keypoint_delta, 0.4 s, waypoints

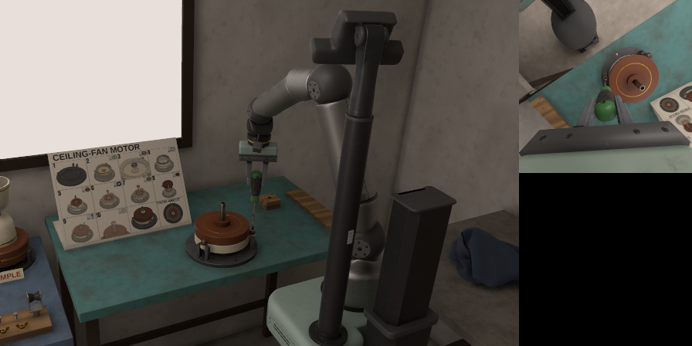R 35 703 1500, 0 100 0, -100 0 -4, 32. Camera 1748, 3 41 91, 100 -6 0

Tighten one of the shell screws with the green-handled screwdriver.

R499506500466499490534499509
